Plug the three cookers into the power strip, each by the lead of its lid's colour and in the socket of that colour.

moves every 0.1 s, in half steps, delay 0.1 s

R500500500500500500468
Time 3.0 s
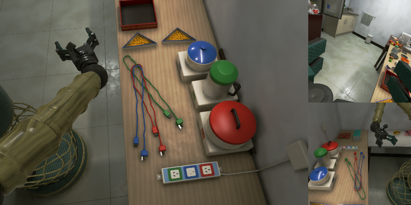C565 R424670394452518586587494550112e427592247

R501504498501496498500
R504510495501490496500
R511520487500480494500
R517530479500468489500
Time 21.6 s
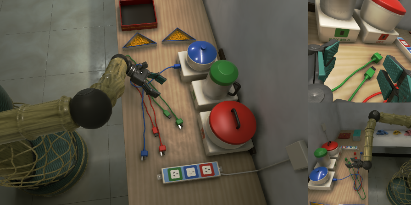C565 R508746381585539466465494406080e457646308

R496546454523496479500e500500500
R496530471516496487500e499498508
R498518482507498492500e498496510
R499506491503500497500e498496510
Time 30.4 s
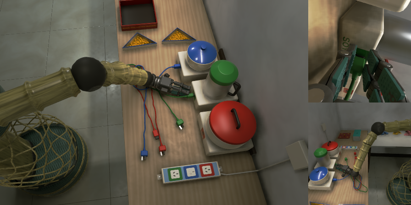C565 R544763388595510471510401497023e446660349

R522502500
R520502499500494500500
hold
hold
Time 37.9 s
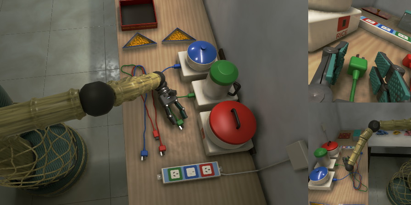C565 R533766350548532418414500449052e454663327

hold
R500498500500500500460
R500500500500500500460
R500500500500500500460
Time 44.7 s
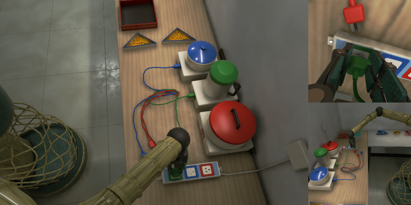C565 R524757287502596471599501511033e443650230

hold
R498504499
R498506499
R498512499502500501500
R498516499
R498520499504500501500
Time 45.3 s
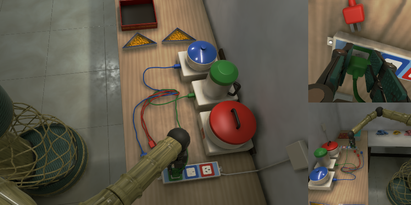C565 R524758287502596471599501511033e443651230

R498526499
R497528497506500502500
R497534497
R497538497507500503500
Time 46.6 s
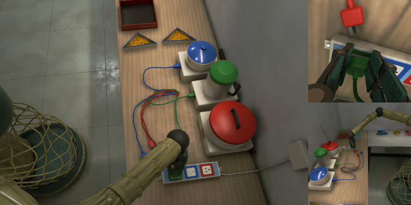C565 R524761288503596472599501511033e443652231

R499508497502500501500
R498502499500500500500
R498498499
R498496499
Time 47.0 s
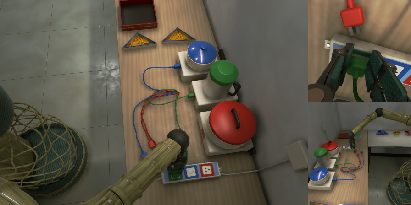C565 R524761288503596472599501511033e443652230

hold
hold
R498496499498500499515
hold
hold
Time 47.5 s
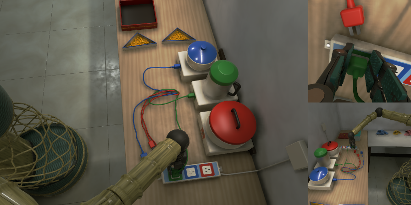C565 R524760288503596472599501512035e443652230

hold
R500496504
R500492506
R500486511
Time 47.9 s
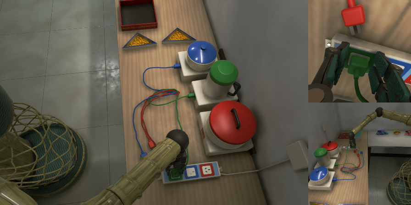C565 R524760287503596472599500511048e443652230

R498480516
R498474523
R497470525
R498464523500500500518e500488504
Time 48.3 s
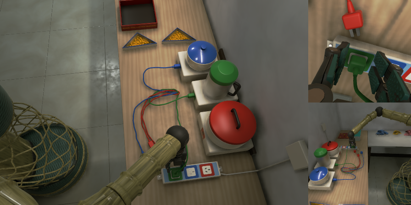C565 R524756291503596472599500511048e443650231

R498458516e498488499
R498456510
R500456506
R499464504
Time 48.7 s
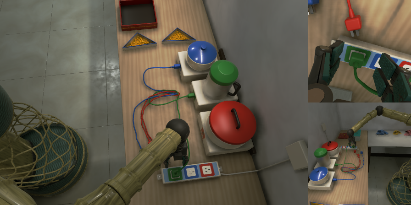C565 R524748294503596472599500511066e443646232

R499472502500500500500
R499482502
hold
hold
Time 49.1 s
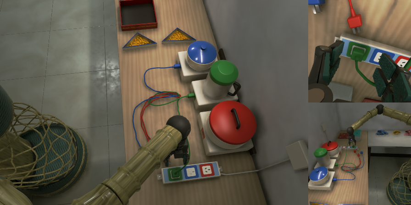C565 R523742294503596472599501511066e442643231

hold
R500486500
R500470500e496494494
R499452502498496499500e494488493
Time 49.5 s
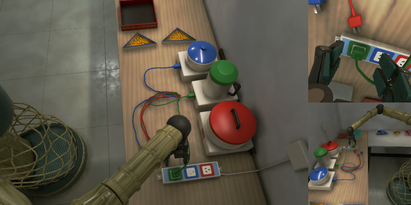C565 R524740294503596472599501511066e442643231

R499440504496492500515
R499438508490480503500
R497444514485468505500
R497458518477458508500e508474529
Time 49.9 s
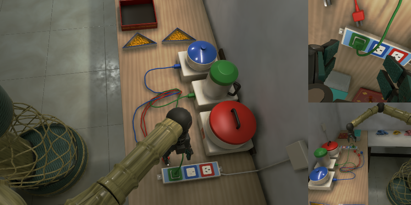C565 R523728295505595468597503522081e441638231

R497472520473450509500e512478535
R493484523472446513500e513476539
R489486524470444516500e514476542
R486488525469446520500e513478544
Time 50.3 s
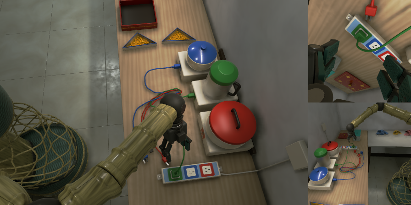C565 R522723299512588453582518555081e443633238

R482492525466448521500e512476546
R481496527465448523500e512480546
R479498526467450524500
R477500526468452526500
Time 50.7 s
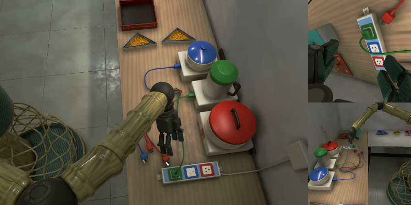C565 R519721305521577439549545574081e445628247

R475502527465452529500
R473506526464454531500e511488549
R472510528466456532500e512494547
R471516525466458532500e511492549
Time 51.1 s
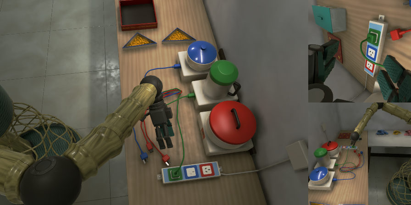C565 R513722310529565430509571570081e448624258

R471516525466458534500e511490556
R470520527465458536500e510494557
R470522527465460536500e509496555
R469526525464462538500e508494563
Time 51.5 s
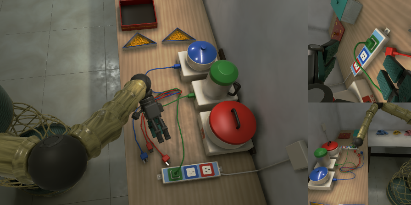C565 R507727316537554424470584545081e450622269

R469528525464462538500e502476589
R471530525464464538500e500478590
R471532525464464538500e503498570
R471538521463464539500e507512560
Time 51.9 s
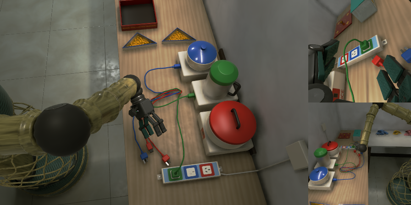C565 R500733321545544422439578509081e450618286

R474542518463466539500e505512560
R475546520463466539500e504518562
R474548522463466539500e505524560
R476550519463466539500e504524555
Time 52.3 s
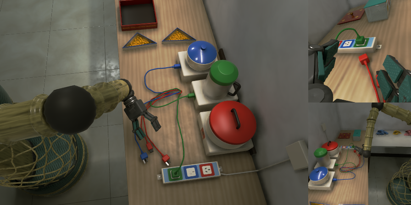C565 R495742325554537424421554470081e451621299

R480554514466466538500e503526555
R483550511470470533500e502524546
R487542512474476529500e501522537
R490530509481482521500
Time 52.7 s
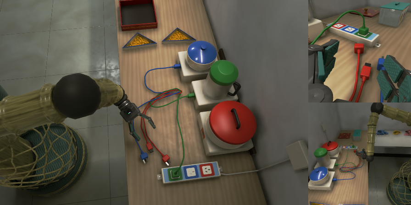C565 R491754328562534429422521442081e452627311

R494520504489488513500
R497508501495494507500
hold
hold
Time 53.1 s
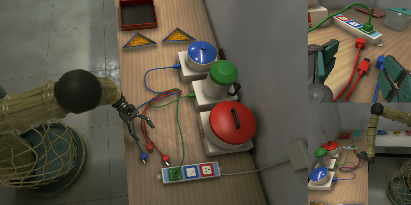C565 R490757329564534431425509434081e452629315

R500500500
R500500500500500500460
R502502494500502500460
R503506486500502500461
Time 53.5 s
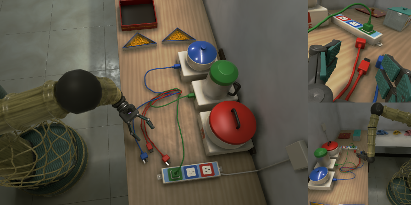C565 R490757329564534431425509435065e452629315

R507514477
R507518471e507514481
R508522469501502498500e509516478
R510526469e508520484
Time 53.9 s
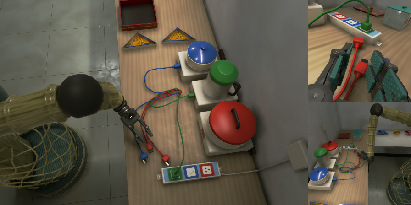C565 R491761323564534431424510435036e453631313

R509526478e507522494
R505522487e505520498
R502514494
R501508496
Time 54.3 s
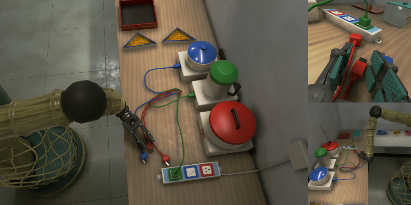C565 R493766319563533430424510436036e454635311

R500504500
hold
R497500501500500500464
R498500499
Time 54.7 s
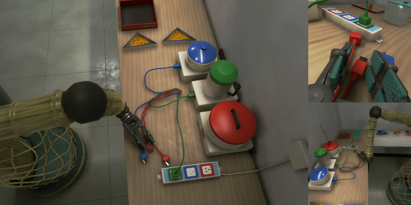C565 R493767319563533430424510436036e454636311

hold
hold
hold
hold
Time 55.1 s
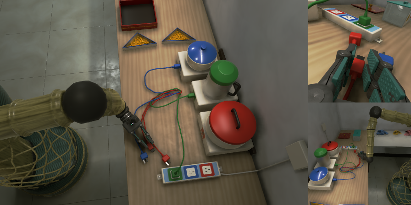C565 R493766319563533430424510436023e454636311

R500500500
R500494500
R500484500
R500466500e495470485
R500454500
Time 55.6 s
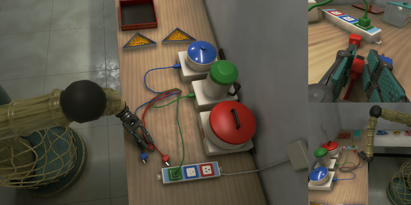C565 R493764319563534430424510436023e454635311

R500450500
R500452500e490458488
R497462501e492470486
R498476499
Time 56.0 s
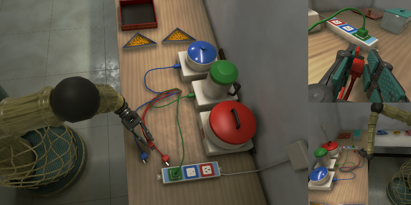C565 R493754319563534430424510436023e452626308

R501488498
hold
hold
hold
R506494502496500505500
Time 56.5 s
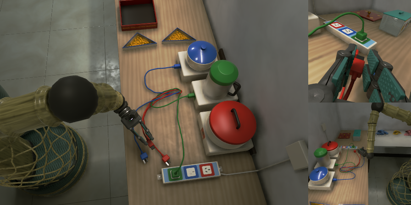C565 R493752319563533430424510436023e451623307

R514486503489498511500
R528474506480496518500
R537466510473492526500e490476515
R548458514468490533500e488476521
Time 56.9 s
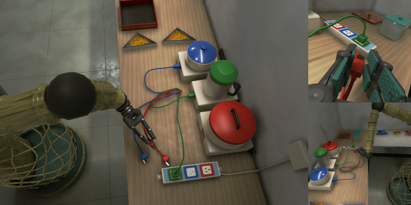C565 R496749319562532428425499434023e450621309

R556456515463486535500e487476529
R564458518462482537500e488482532
R565466521462480539500e490488532
R568474524460476538500e491496535
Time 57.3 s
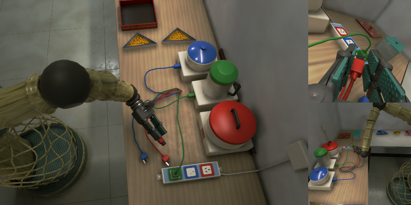C565 R508740322561529426436463433023e448616315

R567484526461472534500e493502536
R565498525462468532500e495510535
R563510524463464531500e497516535
R558524522461462528500e500524534
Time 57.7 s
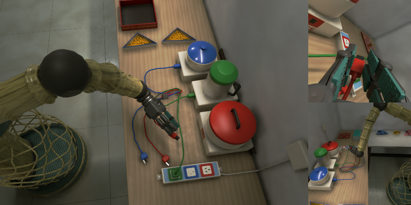C565 R523736328568524431463430439023e446617322

R554536521460458525500e503532536
R547548518460456521500e504538534
R539558515459454517500e505548536
R534566511461456513500e505556536
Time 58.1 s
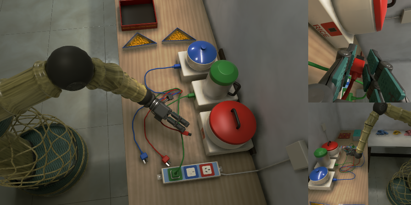C565 R535744332582520446494410458023e446624330

R529568509462458509500e505558532
R519564505466462506500e505558526
R512554502473468504500e505552521
R508538501481480504500e503538514
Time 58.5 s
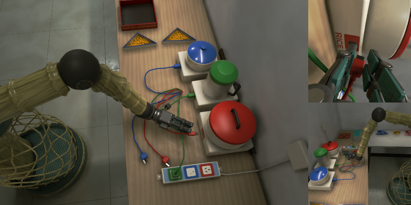C565 R542757334594514468510402486023e448636337

R504524501489488502500e502522507
R499512502496494500500
R498504499
hold
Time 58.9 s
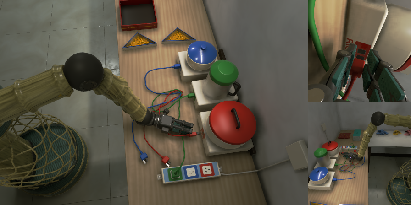C565 R543763335597513477512401496023e448642339

hold
R504500500498500499500
R508500501
R513500501
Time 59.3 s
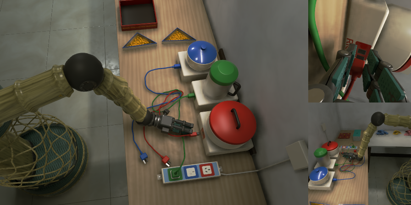C565 R544763334597512477512401497023e448643339

R516498502
R520500503
R520500503
R516500502498502499500
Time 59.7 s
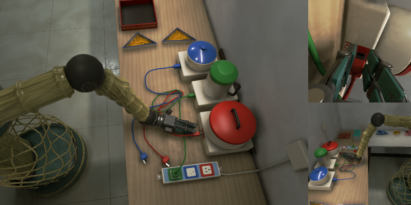C565 R548764335597512477512401497023e448644339

R513500501
R508500501500500500500e504502491
R506500500
R506500500
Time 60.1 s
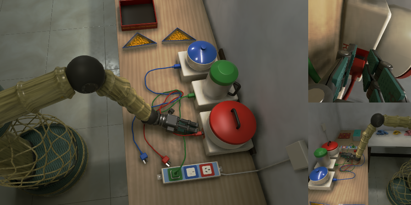C565 R550763335596512476512401497023e449645339

hold
R504500500
hold
hold
R504500500497498501500
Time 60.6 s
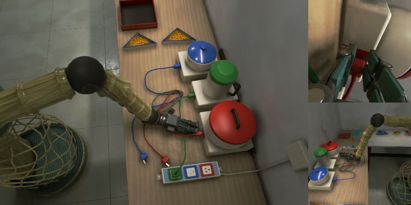C565 R550763335596512476511401497023e449646339

R504500500496498500500
R506500500
R508500501500500500500
R506498500506500500500
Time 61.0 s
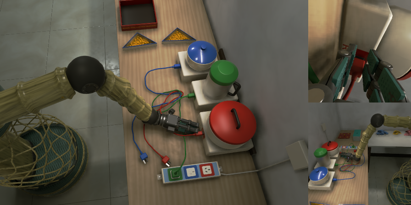C565 R551764335596511476512401499023e449646339

R507498498508498501500
R509500499
R511500500500498500500
R515502499498496499500
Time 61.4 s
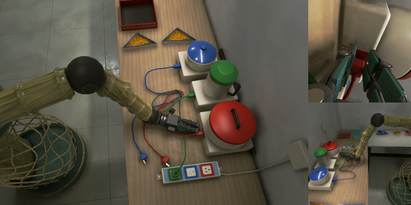C565 R551763335596512476512401496023e449645338

R522502500
R524502499498494499500
R522502498
hold
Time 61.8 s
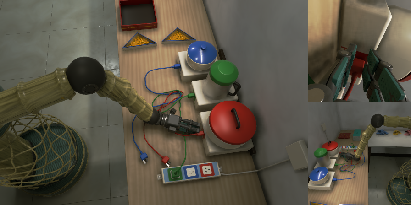C565 R552764336597511477511401498023e449647339

hold
R516500498
R513500499
R509500499499498502500
R504500500500498500500
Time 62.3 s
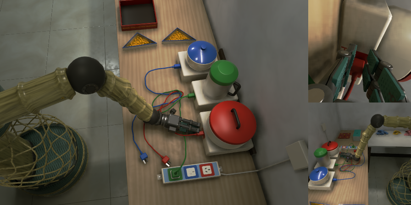C565 R552764336597511477511401498023e449647339

R501500498500498500500
R498498499e502496494
R496498499500500500500e503498493
hold
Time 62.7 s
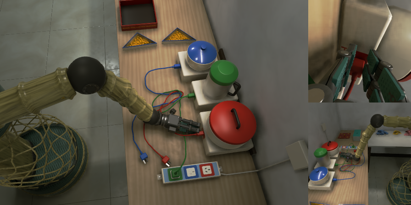C565 R552764336597511477510401498023e449647339

hold
hold
R498498499500500500516
hold
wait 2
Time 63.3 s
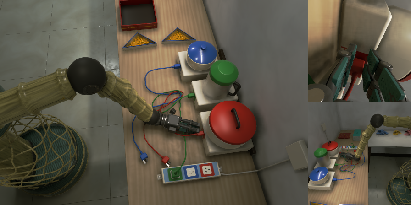C565 R552764336597511477510401498023e449647338

hold
hold
R497500503
R494500504
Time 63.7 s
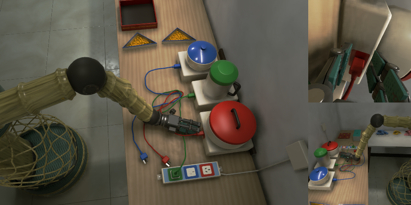C565 R552763335597511477511401498039e449646338

R488500508
R482500512
R476500517
R473498520
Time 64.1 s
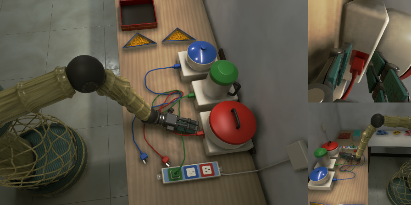C565 R548763338597511477511401498039e448645341

R473492520500500500527
R475484516e493478508
R477476510e492470503
R481472504e492470503
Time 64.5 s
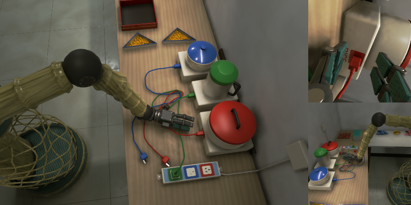C565 R543761341597511477511401498066e446643343

R487474501e492472505
R491480501e495480502
R496486500e498488499
Re501498496
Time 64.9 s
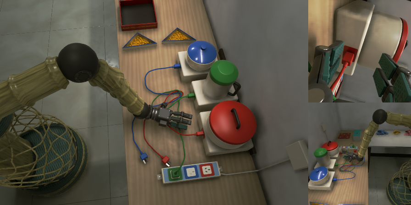C565 R541756341597511477511401498066e445637344

hold
hold
hold
R501490509504504501514
R502480518508510501500
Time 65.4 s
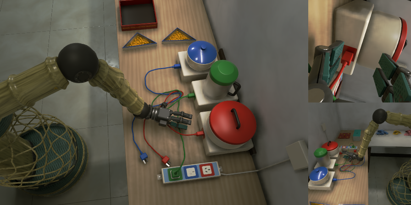C565 R541756341597511477511401498066e445636343

R500464528516516502500
R494454532527524502500
R486444531536532501500e493448480
R474442524539536498500e494446470
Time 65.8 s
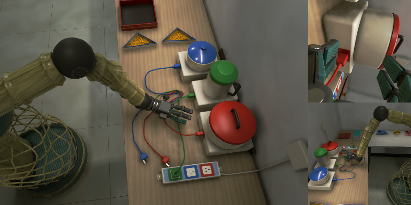C565 R540749347593515467511402484080e443630343

R461446506543540493500e496448466
R446454490545542489500e497454464
R437466474542540486500e498458461
R430476460539540483500e499464459
